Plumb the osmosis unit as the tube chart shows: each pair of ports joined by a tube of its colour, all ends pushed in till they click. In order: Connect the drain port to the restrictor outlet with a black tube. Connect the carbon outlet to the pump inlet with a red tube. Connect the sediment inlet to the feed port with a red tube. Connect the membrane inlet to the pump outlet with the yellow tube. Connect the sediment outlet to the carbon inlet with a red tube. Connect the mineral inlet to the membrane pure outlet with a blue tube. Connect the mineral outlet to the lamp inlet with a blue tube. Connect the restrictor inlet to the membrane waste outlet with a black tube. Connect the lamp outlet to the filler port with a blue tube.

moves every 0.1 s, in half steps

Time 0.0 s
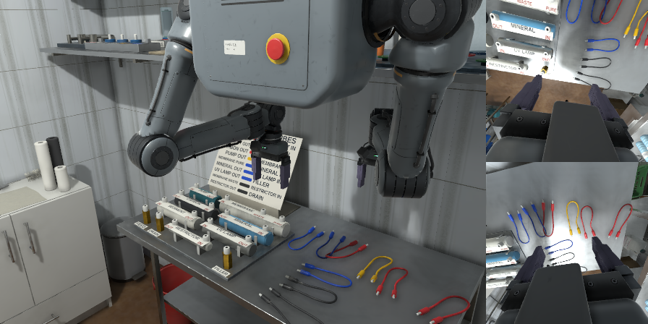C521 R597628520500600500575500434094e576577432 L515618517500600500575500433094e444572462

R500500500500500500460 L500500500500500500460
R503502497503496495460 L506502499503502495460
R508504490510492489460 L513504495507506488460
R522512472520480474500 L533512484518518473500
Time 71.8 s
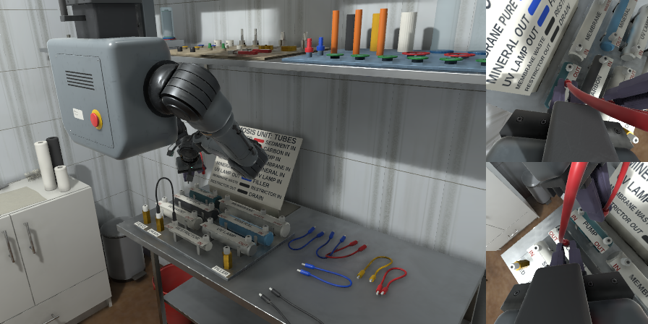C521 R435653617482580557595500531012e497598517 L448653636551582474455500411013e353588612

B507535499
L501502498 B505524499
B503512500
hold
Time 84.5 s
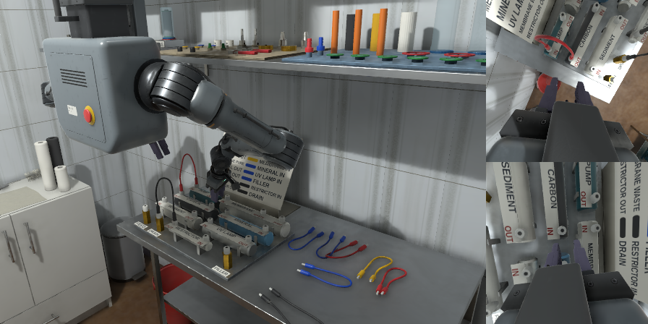C521 R470664588487591540553473580027e523587503 L409635636537592489455507411037e316563618

R603510419494454477500e555454439 L510466440499496494500
R603510419493456479500e550452436 L548482426495494489500
R602510419493454479500e542454438 L575492420492492485500
R602508419493454479500e536454437 L588496416492490483500
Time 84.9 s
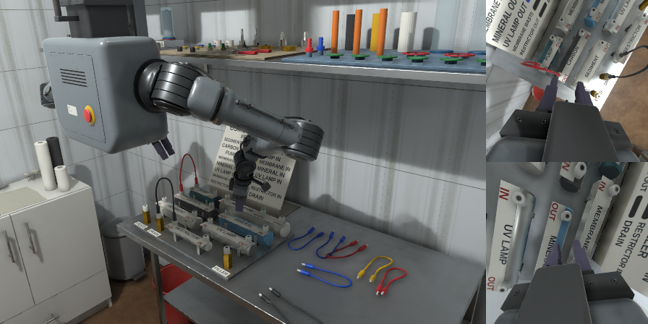C521 R493666570490594531517471594027e534576489 L420631619545588488461508408037e315564617

R602508419491454482500 L590498416491490482500
R602508419492452483500 L588498416491492482500
R602510419492452483500 L588498414491492482500
R603508419492452483500 L588496414490492484500
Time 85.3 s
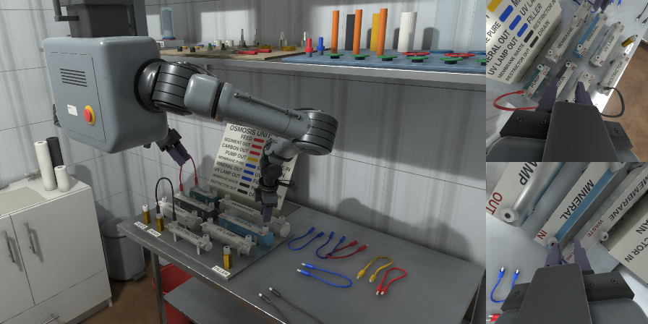C521 R515668552493597522479477595027e540567475 L440631600558581486468506405037e325582614

R602508421492452485500 L587496417490494486500
R602508421491452488500e510464456 L587498417493496487500
R602508419491450488500e507466463 L584498413493498489500
R602506419491450488500e504472468 L581498410494498491500
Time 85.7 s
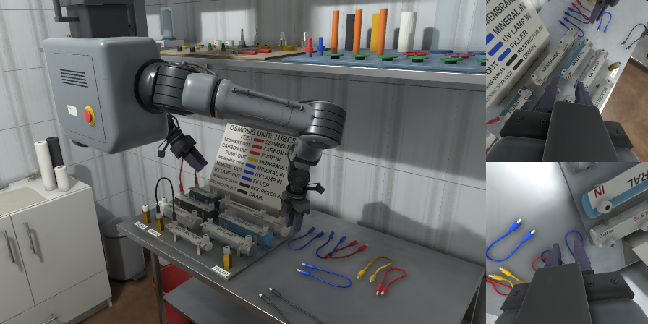C521 R538670535495599514444486582027e542560465 L459630582565574483471503404037e342599609

R602508419489450490500 L578498407494500493500
R602508419489450490500 L573498404494500493500
R600508420490452492500 L566498407494500493500
R593506425488456495500 L548500426495500495500
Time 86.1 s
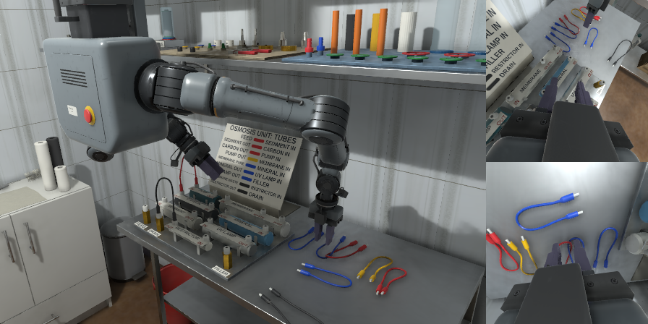C521 R560672517498600505418496557027e542556460 L474630561568570480472500404037e359611599

R581506437490460494500 L531500451497500497500
R552504460495472495500 L515498478
R525502477498486499500 L504500493
R511500493498494500500
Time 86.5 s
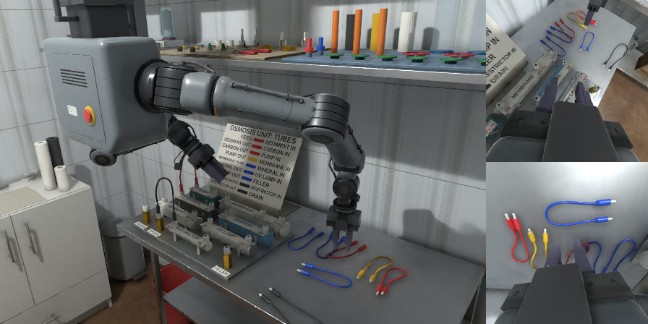C521 R570672509500600501409499541027e542555459 L477630557569569480472500404037e364614595

hold
hold
hold
B500499500
B500492500
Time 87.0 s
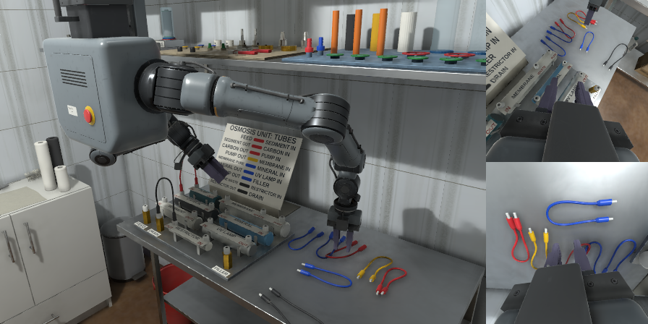C521 R570672509500600500409500541027e542555460 L477630557569569480472500404037e363614595

B500479500
B500464500
B500452501
B500445501
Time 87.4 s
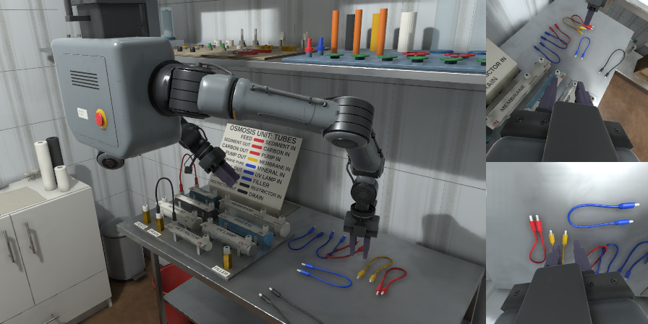C521 R583672498500600500409500541027e553555450 L490630545569569480472500404037e374614585

R501500498 B501443501
B501445501
B500452501
B500463500
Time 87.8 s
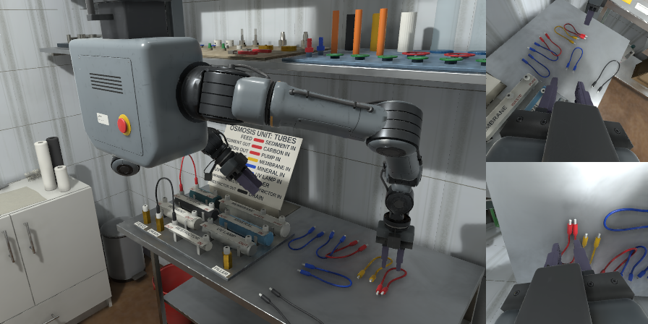C521 R601672482500600500409500541027e571555435 L508630530569569480472500404037e391614569

B500477500
hold
hold
hold
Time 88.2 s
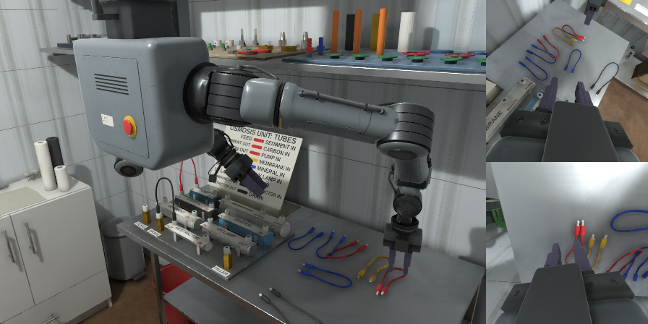C521 R603672481499600500409499541027e575555431 L510630528569570480472500404037e396614565

hold
hold
hold
hold
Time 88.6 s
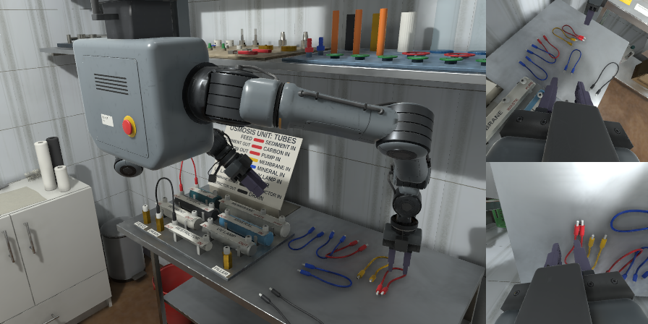C521 R603672480500600500409500541027e575555431 L510630528569569480472500404037e396614565

hold
R503502503500506500489
R505506511500514500500
R510514524500534500500
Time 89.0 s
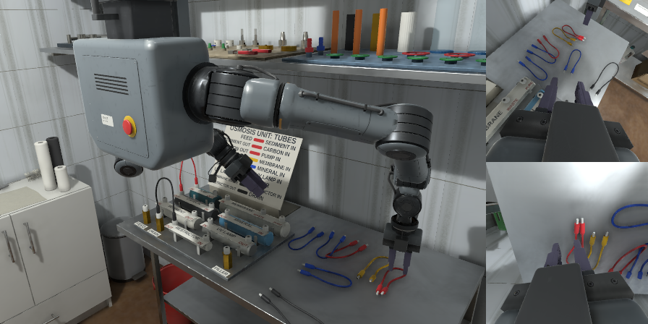C521 R604673482500600500412500548027e575555432 L510630528569569480472500404037e396614565

R518522539500554500500
R522528548500566500500
R523532550500570500500
R519534545500562500500
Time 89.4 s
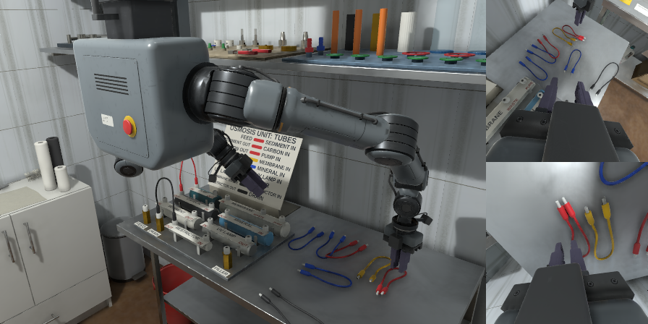C521 R609680492499600500446499584016e574563444 L510630528569569480472500404037e396614565

R515534535500548498500
R509538518500528498500
R504540507500512500500
R502538501
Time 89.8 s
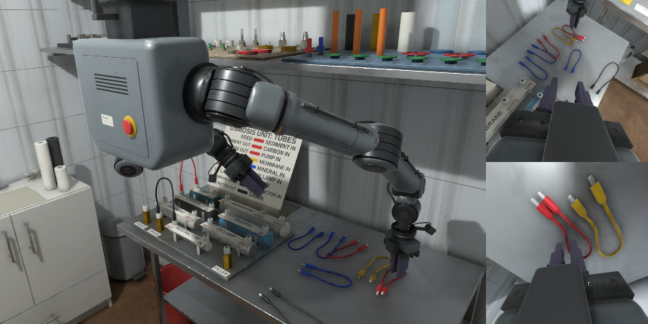C521 R610688496499600500463500593016e571571454 L510630528569569480472500404037e396614565

R500536500
R500528500
R500520500500500498484
R502510501
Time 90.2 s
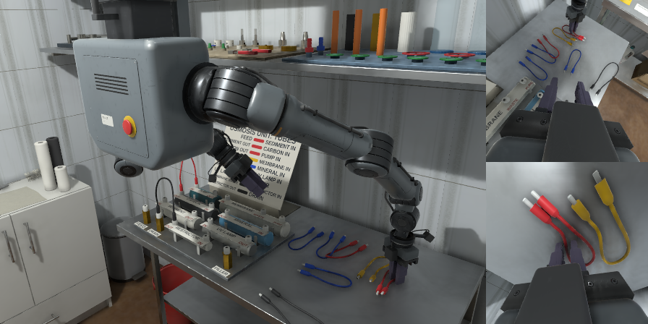C521 R610694496500600500463500593016e568575458 L510630528569569480472500404037e396614565

R502504500
R500502500
hold
hold
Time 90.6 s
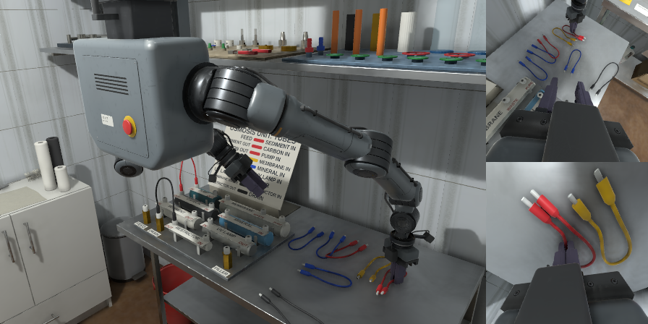C521 R610694496500600500463500593005e567576459 L510630528569569480472500404037e396614565

hold
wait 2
R500498500
R500494500
R500488500
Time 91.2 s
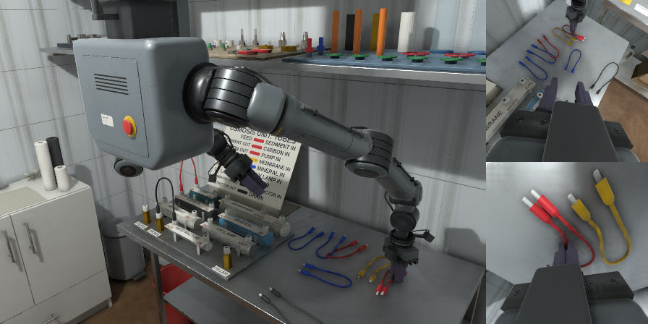C521 R610693496500600500463500593005e568575458 L510630528569569480472500404037e396614565

R501484498
R509486494
R514490490
R519496485
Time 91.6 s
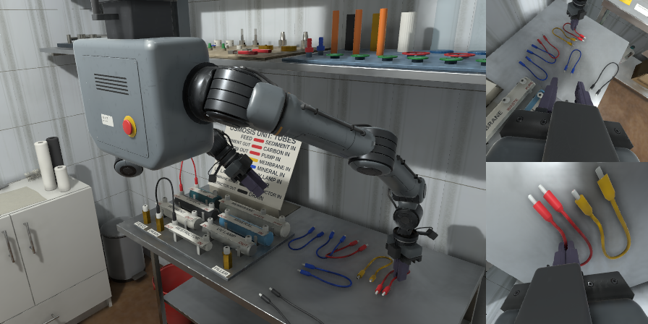C521 R612690494500600500463500593005e569573456 L510630528569569480472500404037e396614565

R524500480
R522502482
R516504488
R509510494
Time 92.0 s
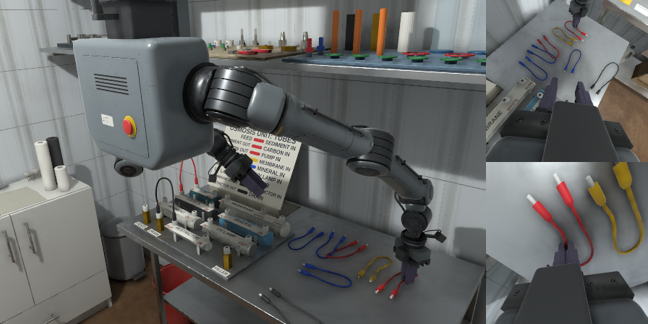C521 R617691491500600500463500593005e568575458 L510630528569569480472500404037e396614565

R503516497
R500514500
R500508500
hold
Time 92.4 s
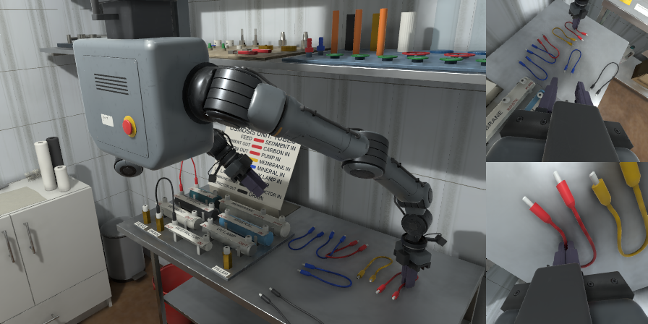C521 R617694491500600500463500593005e566577461 L510630528569569480472500404037e396614565

hold
hold
R500500500500500500513
hold
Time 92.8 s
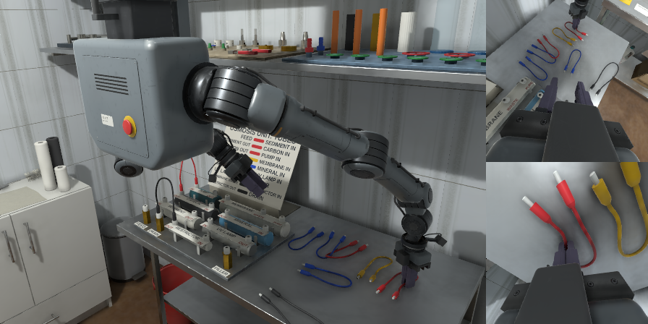C521 R617694491500600500463500593005e566577461 L510630528569569480472500404037e396614565

hold
hold
hold
hold
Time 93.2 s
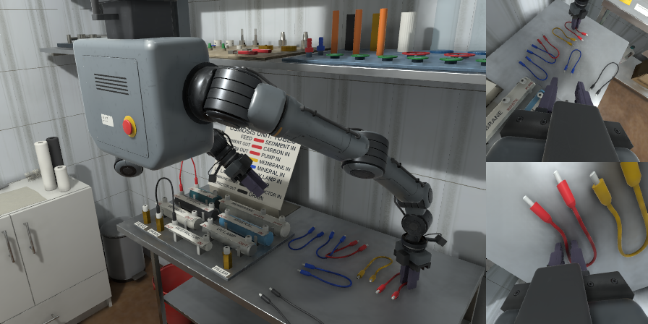C521 R617694491500600500463500593018e566577461 L510630528569569480472500404037e396614565

hold
hold
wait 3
R500496500
R498484499500496500510
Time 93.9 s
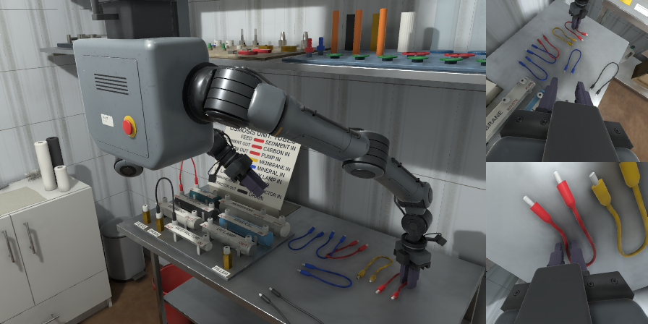C521 R617693491500600500462500593018e567577461 L510630528569569480472500404037e396614565

R492466494500492500500
R483450480500480500500
R467434465500462502500
R454430456500450502500
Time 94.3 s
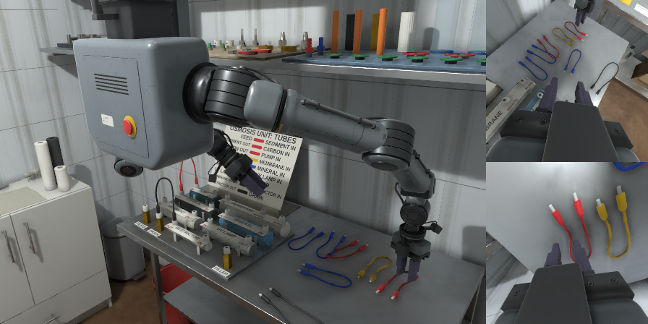C521 R611681485500600500444500583028e573566445 L510630528569569480472500404037e396614565

R448438455500446500500e508448399
R454456462500452500500e499464422
R469476475500468502500
R487490489500486502500
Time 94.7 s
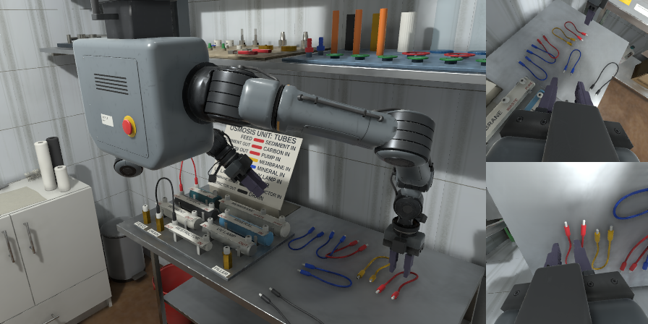C521 R603672478500600500422500563028e574557428 L510630528569569480472500404037e396614565

R495496497500496502500
hold
hold
hold
R500508502
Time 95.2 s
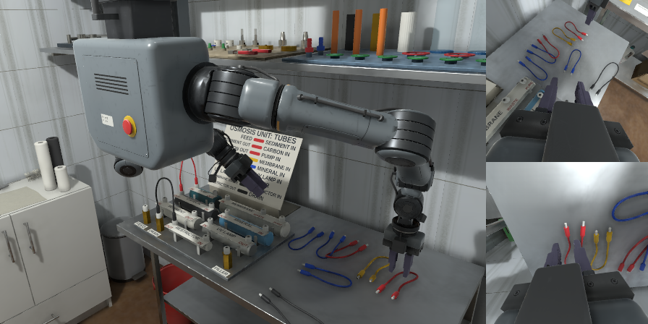C521 R603672478500600501421499562028e574557427 L510630528569569480472500404037e396614565

R500520502
R500542500
R500564500500502500500
R498574500500504500500
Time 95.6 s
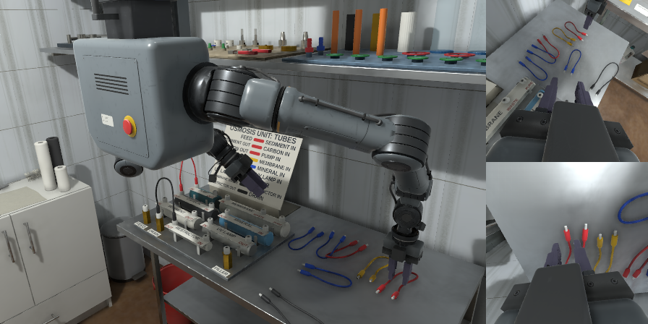C521 R603681478499600500422499562028e573562432 L510630528569569480472500404037e396614565

R498572500
R498554500
R498532500500500498472
R502516500
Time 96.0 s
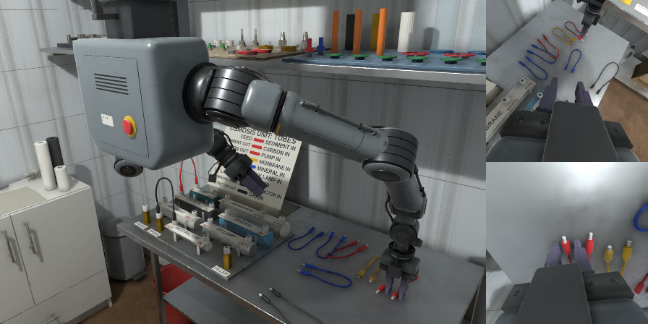C521 R603693478500600500423500563028e571569438 L510630528569569480472500404037e396614565

R502508500500502500500
hold
hold
hold
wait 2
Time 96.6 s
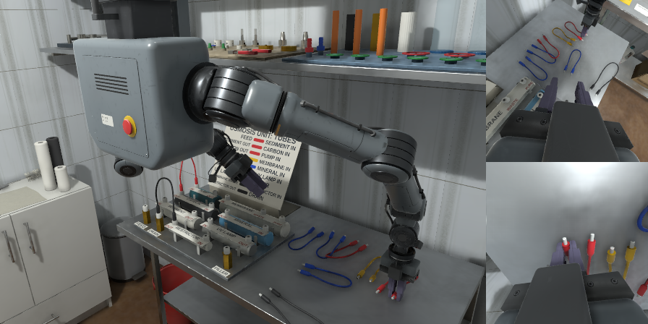C521 R603694478500600500423500564012e571570438 L510630528569569480472500404037e396614565

R500494500 L500506500
R500482500 L500516500
R500456500 L500536500
R500432500 L500556500
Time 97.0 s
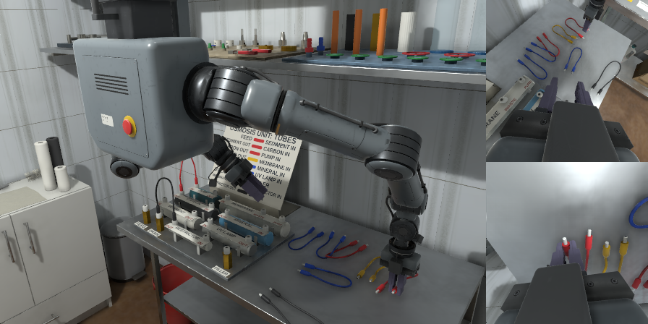C521 R603687479500600500423500564012e572567435 L510636528569570480472500404037e393614564

R501414498 L500570498
R500406500 L500570500
R500402500 L500554500
R499402502500498502500 L500532502
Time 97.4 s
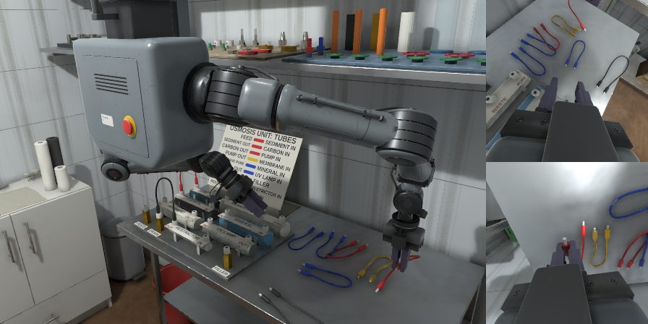C521 R603666478500600501423500564012e574556426 L510649528569569480472500404037e387615560

R490402509507492502500e498452457 L500514500
R476404518515486502500e490452445
R451414535529474501500
R429430553544462502500
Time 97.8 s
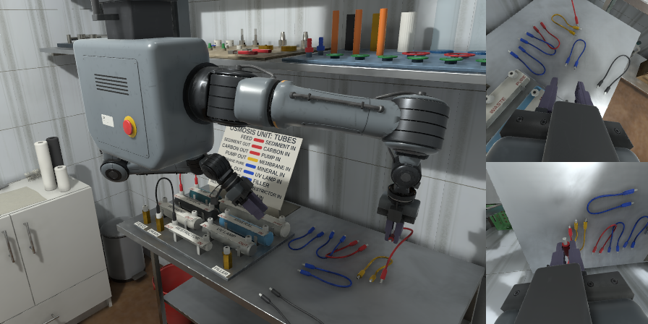C521 R595646484498599517414490550012e571547413 L510650528569569480472500404037e386615559

R416454562553456497500
R414474567558454494500
R410488568561454489500
R409492566562458483500
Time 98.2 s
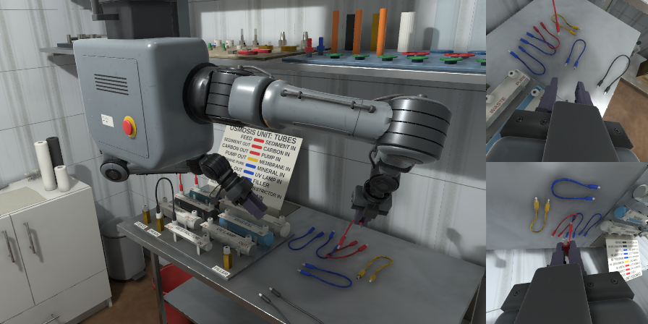C521 R576641498492584554402483512012e564545399 L510650528569569480472500404037e386615559

R411494563561462479500
R413492563562464474500
R413492563563468470500
R412492561564472468500
